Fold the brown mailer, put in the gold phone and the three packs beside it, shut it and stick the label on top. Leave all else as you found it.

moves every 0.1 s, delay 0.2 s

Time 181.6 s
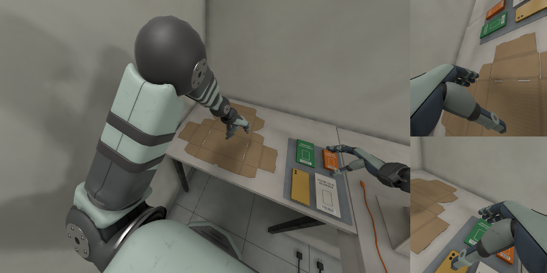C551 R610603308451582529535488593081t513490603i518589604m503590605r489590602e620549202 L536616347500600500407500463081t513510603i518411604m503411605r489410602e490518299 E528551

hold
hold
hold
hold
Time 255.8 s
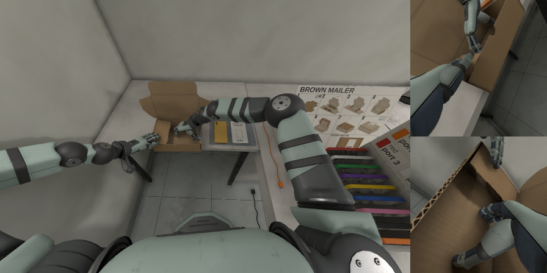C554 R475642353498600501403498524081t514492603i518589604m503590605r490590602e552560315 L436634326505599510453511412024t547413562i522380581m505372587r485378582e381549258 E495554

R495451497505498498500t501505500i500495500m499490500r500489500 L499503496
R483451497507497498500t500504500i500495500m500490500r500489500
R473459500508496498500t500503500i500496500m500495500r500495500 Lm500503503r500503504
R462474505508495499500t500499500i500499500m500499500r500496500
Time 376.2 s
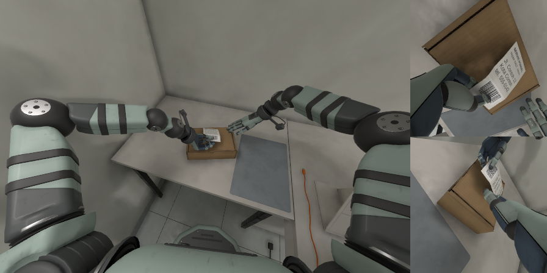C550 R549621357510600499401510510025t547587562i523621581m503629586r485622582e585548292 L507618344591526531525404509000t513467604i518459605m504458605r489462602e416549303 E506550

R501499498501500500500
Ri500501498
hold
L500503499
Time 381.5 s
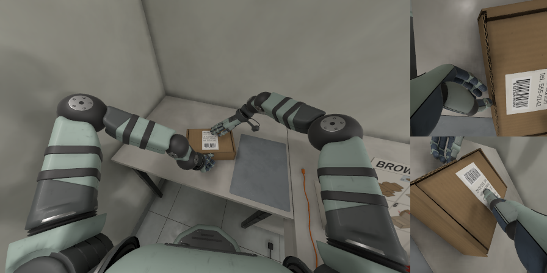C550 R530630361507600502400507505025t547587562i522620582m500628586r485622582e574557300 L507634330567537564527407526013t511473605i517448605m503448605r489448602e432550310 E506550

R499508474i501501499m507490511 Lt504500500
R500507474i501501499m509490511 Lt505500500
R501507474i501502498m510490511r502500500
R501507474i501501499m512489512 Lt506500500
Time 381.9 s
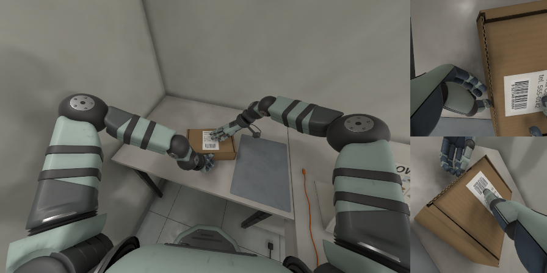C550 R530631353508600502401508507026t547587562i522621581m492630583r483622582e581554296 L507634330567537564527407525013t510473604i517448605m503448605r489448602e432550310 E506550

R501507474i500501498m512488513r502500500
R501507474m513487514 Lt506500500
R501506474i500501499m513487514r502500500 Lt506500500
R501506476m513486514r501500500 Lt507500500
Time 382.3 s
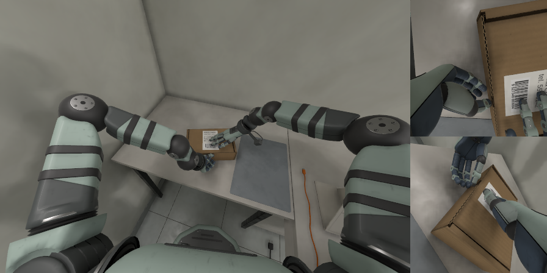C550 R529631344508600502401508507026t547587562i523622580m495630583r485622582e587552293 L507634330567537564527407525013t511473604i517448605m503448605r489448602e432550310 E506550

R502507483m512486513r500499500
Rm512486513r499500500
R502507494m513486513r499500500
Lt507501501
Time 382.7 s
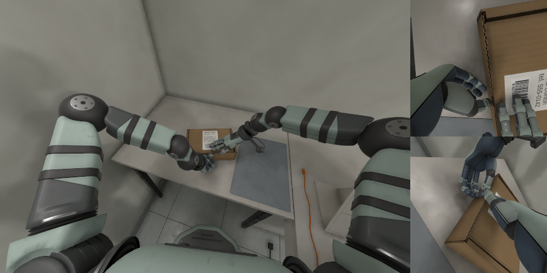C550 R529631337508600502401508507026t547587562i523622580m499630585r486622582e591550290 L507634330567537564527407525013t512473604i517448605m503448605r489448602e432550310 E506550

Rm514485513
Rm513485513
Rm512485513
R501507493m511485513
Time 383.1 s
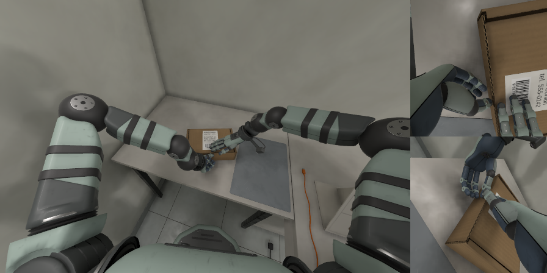C550 R529631337508600501401508507026t547587562i523622579m503630585r485622582e592550290 L507634330567537564527407525013t512473604i517448605m503448605r489448602e432550310 E506550

R502505492 L499499502t507501500
R506492494e497495500
R511479498498499496500m508485513 L497497501t508503500i500498500m500498500r500498500
R521473504498504498500m505488509 L490489494t507507500i500495500m500495500r500494500
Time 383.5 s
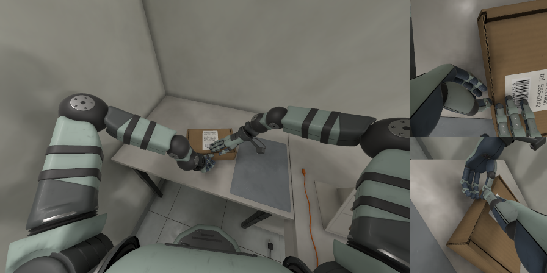C550 R530630336509600500401509507024t547587562i523622579m511625589r485622582e592550289 L507634330567537564527407525013t513473604i517448605m503448605r489448602e432550310 E506550

R531474507497509501500i499499501m497502499 L481478486t501511500i500492500m500492500r500491500
R537478508496513504500m493510493 L473468488t495510500i500490500m500490500r500491500
R539483508496514505500i499500500m492510492 L467463496t494510500i500489500m500489500r500490500
R539486510497515505500i500499501m493506494 L462464505501501502500t495510500i500489500m500489500r500489500
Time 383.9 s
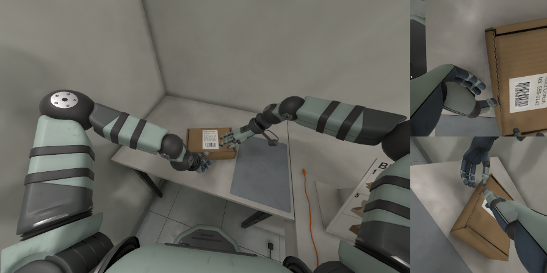C550 R542619338507600495402507518021t547587562i523621580m511620595r485622582e598546283 L500626327567537564527407525030t518483605i517440605m503440605r489439602e424544305 E506550

R537487510497515505500m495504496 L460468510503502503500t498511500i500489500m500489500r500488500e454493469
R532488509497513504500 L459474515505503505500t499508500m500492500
R526489507497510503500 L459478518506503506500
R515493504498506502500m500503497 L463481518506503506500
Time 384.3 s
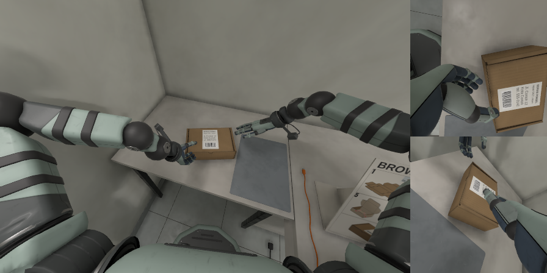C550 R556615342499600491407502536023t547587562i522620581m504625590r485622582e604547278 L486613330567537564530407522053t513493605i517428605m503428605r489427603e409540295 E506550

Rm500502497 L469485515505502505500
Rm500502497 L482491508503501503500
Rm500502498 L494497502
hold
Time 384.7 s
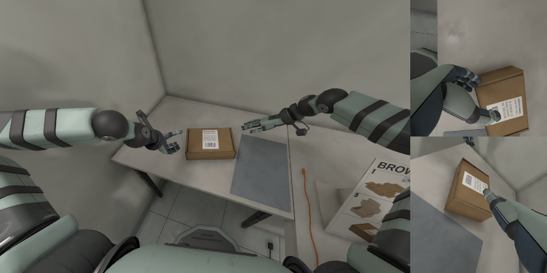C550 R561612344495599488410501543025t547587562i522620582m504628587r485622582e606547276 L471606337567537564538409513058t513496605i517426605m503425605r489425602e397541284 E506550

hold
Rm500502498
Rm500501499
hold
R499499499 L499499498
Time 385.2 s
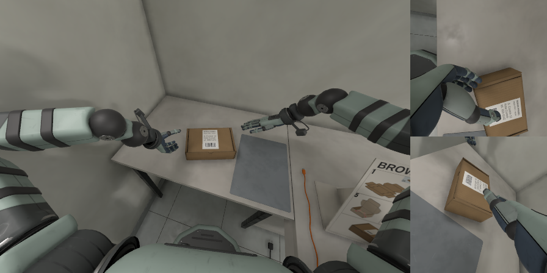C550 R561612344495599488409501542026t547587562i522620582m504630584r485622582e606547276 L471606337567537564539409513058t513496605i517426605m503425605r489425602e396541283 E506550

hold
L500499499
hold
hold
hold
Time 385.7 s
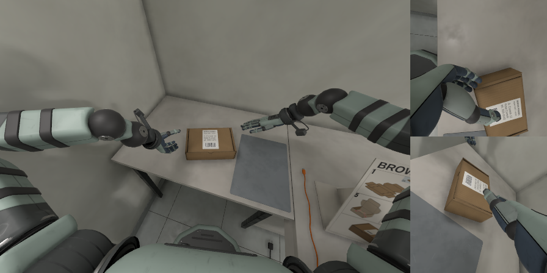C550 R561612344495599488409501542026t547587562i522620582m504630584r485622582e606547276 L471606337567537564539409513058t513496605i517426605m503425605r489425602e396541283 E506550

hold
hold
hold
hold
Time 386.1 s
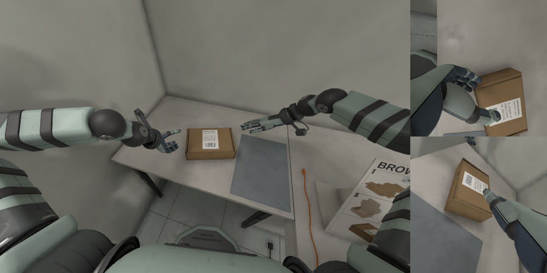C550 R561612344495599488409501542026t547587562i522620582m504630584r485622582e606547276 L471606337567537564539409513058t513496605i517426605m503425605r489425602e396541283 E506550

hold
hold
hold
hold
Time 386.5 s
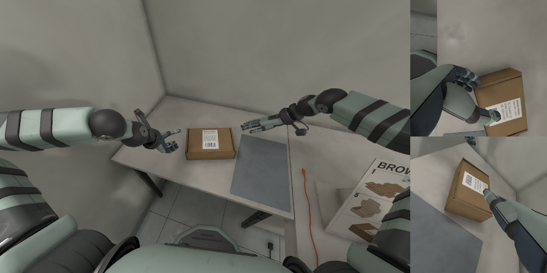C550 R561612344495599488409501542026t547587562i522620582m504630584r485622582e606547276 L471606337567537564539409513058t513496605i517426605m503425605r489425602e396541283 E506550

done
